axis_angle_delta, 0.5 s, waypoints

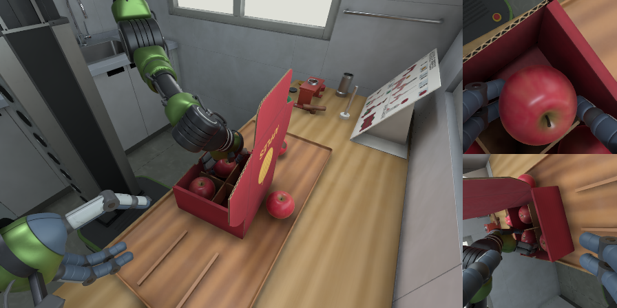R 574 -268 221, 24 77 -59, -17 -56 -81, 79, tips 0 -49 146, 12 47 147, -12 47 146. L 553 57 65, -22 28 -94, 67 74 7, 62, tips 0 39 145, 12 -40 147, -12 -40 146. Base. Camera 787 -343 528, -35 66 -67, 88 47 1

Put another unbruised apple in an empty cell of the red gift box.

right position: 0.0 0.0 0.0; rotation: -0.46 0.22 0.86 0.1; gripper: 7.8; thumb: 0.0 0.0 0.0; index: 0.0 0.1 0.0; middle: 0.0 0.0 0.0
left position: -0.8 0.5 -1.7; rotation: 0.67 -0.68 -0.32 0.2; gripper: 4.8; thumb: 0.0 -0.4 0.0; index: 0.0 0.4 0.0; middle: 0.0 0.3 0.0
base: 0.0 0.0 0.0
